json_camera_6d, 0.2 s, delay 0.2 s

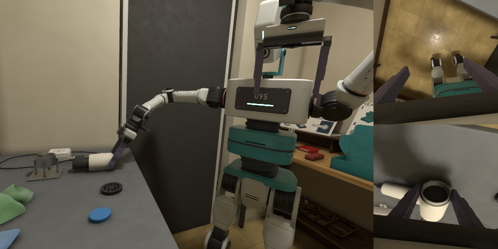R -346 164 817, -51 86 -8, 43 17 -88, 71. L 259 -87 477, -7 99 16, -82 -15 55, 128. Base. Camera 351, 7 -99 -16
{"right": {"position": [-0.346, 0.164, 0.817], "rotation": [0.743, 0.487, 0.459, 0.432, 0.175, -0.885], "gripper": 0.071}, "left": {"position": [0.259, -0.087, 0.477], "rotation": [-0.566, 0.090, -0.819, -0.821, -0.147, 0.552], "gripper": 0.128}, "base": [0.000, 0.000, 0.000]}

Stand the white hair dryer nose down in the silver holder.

{"right": {"position": [-0.344, 0.144, 0.814], "rotation": [0.729, 0.474, 0.494, 0.455, 0.204, -0.867], "gripper": 0.061}, "left": {"position": [0.259, -0.087, 0.477], "rotation": [-0.566, 0.090, -0.819, -0.821, -0.147, 0.552], "gripper": 0.128}, "base": [0.000, 0.000, 0.000]}
